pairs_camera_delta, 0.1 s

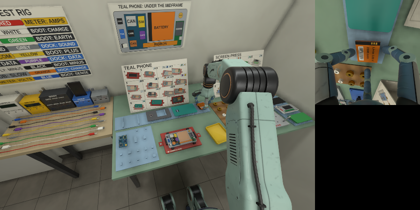R 320 -6 800, 11 73 68, 19 -68 71, 69, tips 0 -40 142, 42 22 147, -35 20 142. Base. Head -14 46. Camera 1396, 0 -70 -72

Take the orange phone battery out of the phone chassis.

position x=+0 y=-4 z=-4 rotation rx=-0.1 ry=+0.1 rz=-0.1 grip=-1 thumb thumb_x=+0 thumb_y=+0 thumb_z=+0 index index_x=-3 index_y=-1 index_z=-3 middle middle_x=+0 middle_y=-1 middle_z=+0 | base forward=+0 left=+0 turn_left=+0.0
